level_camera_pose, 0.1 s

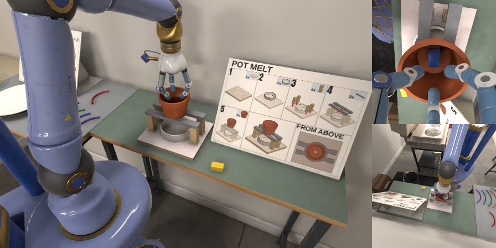R -51 418 654, 0 100 0, 75 0 66, 34, tips 0 -24 146, 22 13 146, -22 12 147. Base. Camera 606, -2 65 76, 100 3 0
R487605414500600500575500566034t500500500i500500500m500500500 B500500500

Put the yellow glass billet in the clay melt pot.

R489597411500600499575500566035m499500499
